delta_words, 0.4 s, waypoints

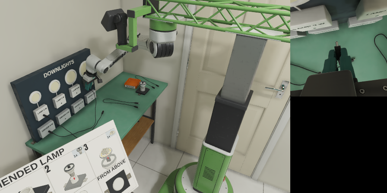R -378 745 1224, -31 94 17, 46 0 89, 11. Base. Camera 961, 1 55 83, 100 -2 0

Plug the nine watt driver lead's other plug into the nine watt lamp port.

R left 15 down 10 away 1 tipaway 0 close 11 B500500500
